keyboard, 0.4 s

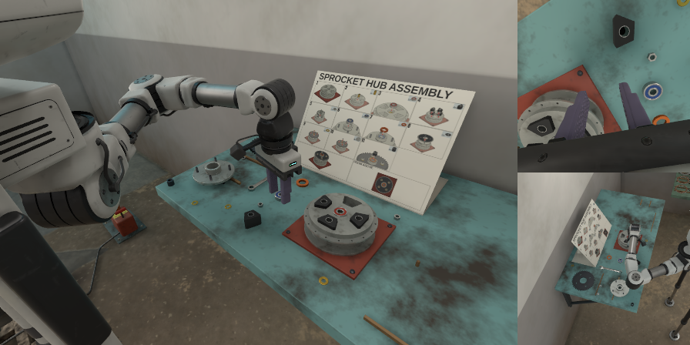R 14 403 521, 1 100 0, -52 0 86, 40. Base. Camera 500, -5 55 83, 100 9 0

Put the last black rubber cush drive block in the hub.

> a60 f29 w5 e8
